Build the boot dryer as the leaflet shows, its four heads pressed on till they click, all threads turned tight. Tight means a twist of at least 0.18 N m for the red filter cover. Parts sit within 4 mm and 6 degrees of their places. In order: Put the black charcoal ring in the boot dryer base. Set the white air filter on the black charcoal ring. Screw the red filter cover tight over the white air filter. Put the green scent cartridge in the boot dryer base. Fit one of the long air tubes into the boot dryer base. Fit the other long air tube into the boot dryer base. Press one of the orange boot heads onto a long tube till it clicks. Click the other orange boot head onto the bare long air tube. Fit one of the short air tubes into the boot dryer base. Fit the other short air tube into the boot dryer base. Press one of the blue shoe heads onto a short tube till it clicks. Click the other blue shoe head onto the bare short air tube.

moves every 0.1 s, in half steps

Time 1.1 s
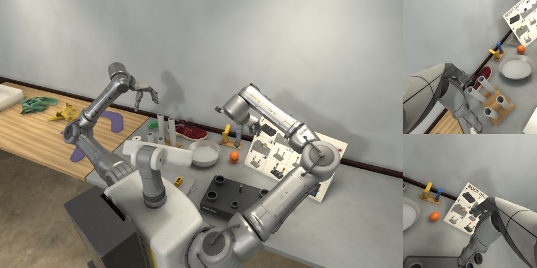C537 R545676471500600500570500572104t509490633i525612635m507613635r489613631e585635388 L428670530500600500430500428103t509510633i525388635m507387635r489387631e354681484

R499498496 L499498496
hold
Rr500489501
Rr499455493
R501498498i501500500r499437468
Rr500446443
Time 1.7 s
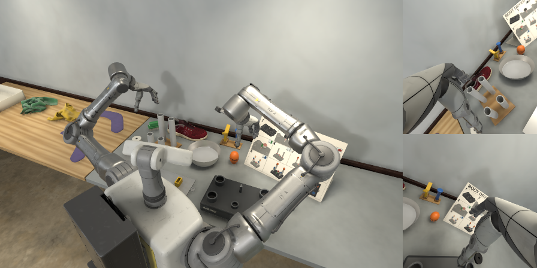C537 R545676471500600500570500572104t509490633i525612635m507613635r488568623e585635388 L428670530500600500430500428103t509510633i525388635m507387635r489387631e354681484

Rr501475449
Rr501495472
hold
Rt500502501i500499500r501500498
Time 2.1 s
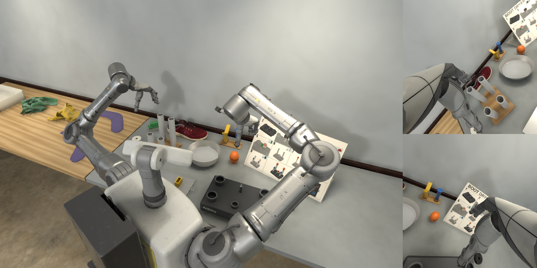C537 R545676471500600500570500572104t509490633i526612635m507613635r489543572e585635388 L428670530500600500430500428103t509510633i525388635m507387635r489387631e354681484

R508508492t501506501i500496501m500496500
R520520482t501509501i500493501m500493500r500500499
R535536474t502510500i500491500m500490500
R547548467t501507500i500489500m500489500
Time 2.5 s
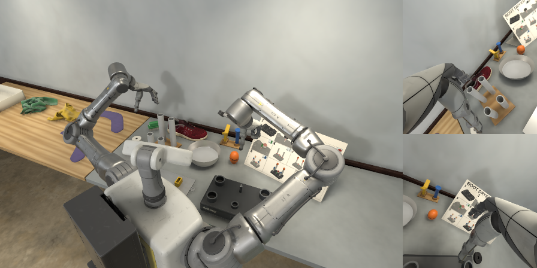C537 R549681469500600500570500572091t510498635i526604636m506606635r489543571e589638384 L428670530500600500430500428103t509510633i525388635m507387635r489387631e354681484

R557560458i500491499m500489500
R564566454t500502499i500497500m500495500
R568570453t500503500i500496500m500495500
R570570452t501504500
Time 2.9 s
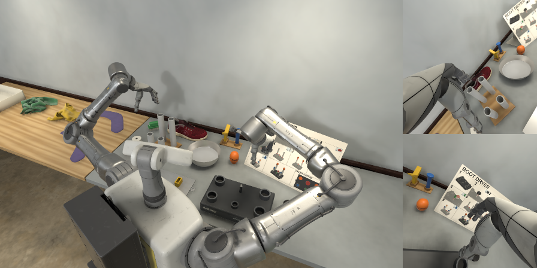C537 R563695460500600500570500572077t511503634i526597636m506596635r489543571e598647371 L428670530500600500430500428103t509510633i525388635m507387635r489387631e354681484

R571570454
R571570454t500503500
R568572453t500503500i500498500m500498500
R568574453t500514500i499493500m500492499r500500498
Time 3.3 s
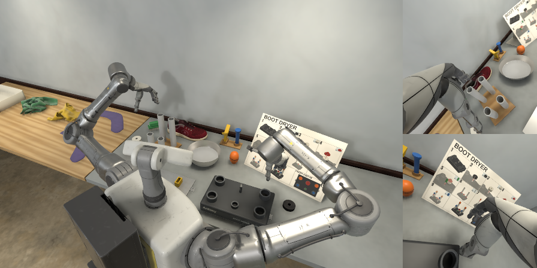C537 R578711450500600500569500572070t511507634i526594636m506594635r489543571e605657356 L428670530500600500430500428103t509510633i525388635m507387635r489387631e354681484

R567574455t500501500i500500499m501500500r501500500
R563576456i500502500m500502500r500500501
R556572460r500500501
R549562466m500502500
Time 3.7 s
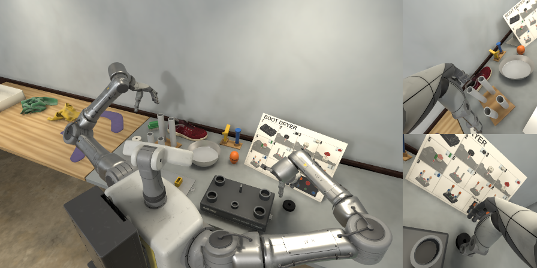C537 R592728441500600500569500572068t512509634i525593635m507593635r489543571e608665342 L428670530500600500430500428103t509510633i525388635m507387635r489387631e354681484

R536548474
R526534481
R515520488
hold
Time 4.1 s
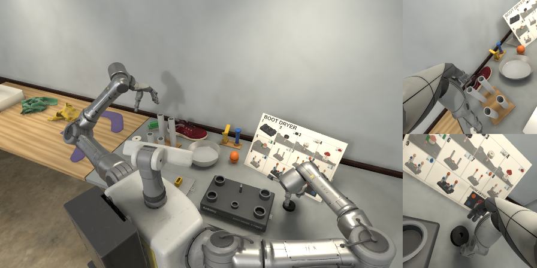C537 R598737437500600500570500572069t512508634i525594636m507594635r489543571e608669337 L428670530500600500430500428103t509510633i525388635m507387635r489387631e354681484

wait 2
R499498498
hold
R499498496
hold
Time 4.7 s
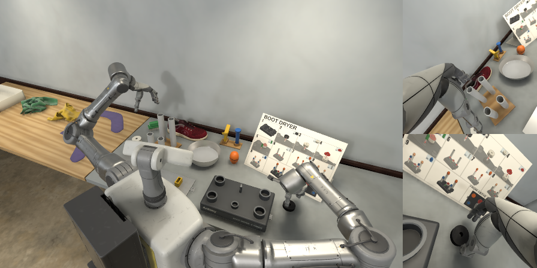C537 R598737437500600500570500572069t512508634i525594636m507594635r489543571e608669337 L428670530500600500430500428103t509510633i525388635m507387635r489387631e354681484

hold
hold
R499510496
R499522496
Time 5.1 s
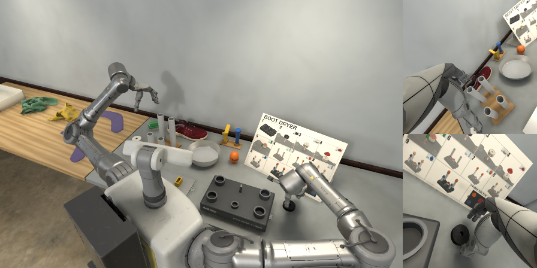C537 R598738436500600500570500572069t512508634i525594636m507594635r489543571e608669337 L428670530500600500430500428103t509510633i525388635m507387635r489387631e354681484

R499530496
R499532498t500501500i500499500m500498500
R499530498t501504500i500496500m500495500
R499526496
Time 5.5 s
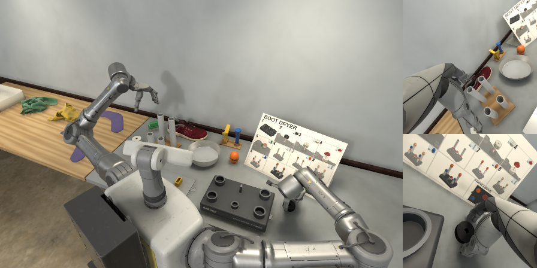C537 R598745437500600500570500572065t512510634i525591636m507591635r489543571e608673338 L428670530500600500430500428103t509510633i525388635m507387635r489387631e354681484

R499520496t501504500i500496500
R499514498t500505500m500497500
R499508498t500500499i500499500m500499500
R499502498t500500499
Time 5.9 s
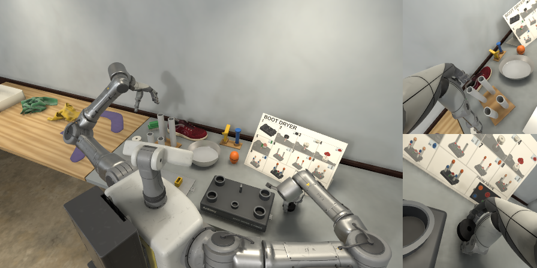C537 R598748436500600500570500572058t513514634i525589636m507588635r489543571e609675338 L428670530500600500430500428103t509510633i525388635m507387635r489387631e354681484

Rt500499500m500501500
Rt500502501i500499500m500498500
Rt501505501i500495500m500495500
Rt501508500i500492500m500491500
Rt502510500i500489500m500490500
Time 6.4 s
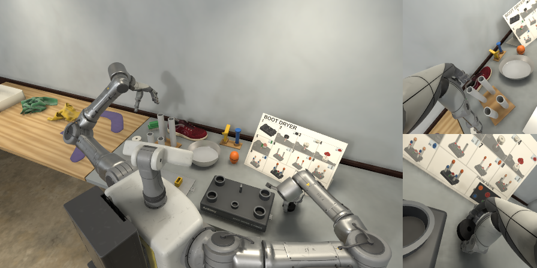C537 R598748436500600500570500572051t513517634i525585636m507584635r489543571e609675338 L428670530500600500430500428103t509510633i525388635m507387635r489387631e354681484

Rt500499500i500492500m500496500
Rt500508499i500498499m500498499r500500499
Rt501518497i499496499m500496498r500500497
Rt502526495i499494498m500493497
